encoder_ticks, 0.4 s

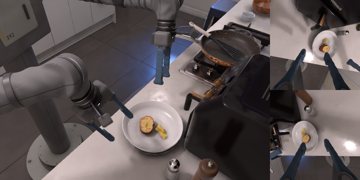R joints 94 43 -85 88 -113 86 -141, 658 -183 1056, 30 30 -91, -27 -89 -38, 70. L joints 84 20 -63 63 -130 107 10, 697 70 1058, 15 -36 -92, 3 -93 37, 71. Camera 875 -500 1598, -31 62 -72, 89 45 0
3113,2537,1080,3048,764,3027,445,70,2999,2271,1327,2764,564,3263,2162,71

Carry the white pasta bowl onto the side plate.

done
